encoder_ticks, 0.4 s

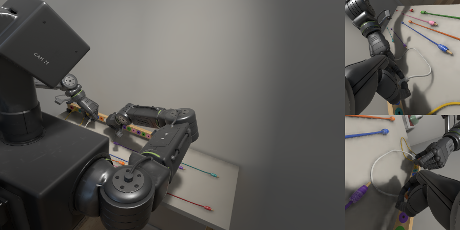R joints 91 6 -112 78 71 -23 -10, 573 135 32, 49 3 -87, 0 100 4, 0, tips 15 32 92, 16 43 93, 6 37 62, -8 34 55, -18 33 50. L joints 94 59 -109 89 126 -49 -80, 544 251 51, 23 1 -97, -3 100 0, 2, tips 15 -28 91, 16 -47 91, 6 -37 55, -8 -35 49, -18 -34 45. Torso joints 639. Base. Camera -172 -333 647, 84 23 -50, 35 -92 16
3083,2120,772,2940,2858,1783,1936,0,15,32,92,16,43,93,6,37,62,-8,34,55,-18,33,50,3122,2719,807,3063,3486,1492,1139,2,15,-28,91,16,-47,91,6,-37,55,-8,-35,49,-18,-34,45,639,0,0,2048

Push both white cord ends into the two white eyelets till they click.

3087,2101,754,2885,2954,1805,1849,0,16,49,80,19,28,80,6,37,59,-8,34,53,-17,33,48,3120,2715,808,3056,3489,1490,1137,0,15,-31,89,16,-43,89,6,-37,55,-9,-35,49,-17,-34,45,638,0,0,2048
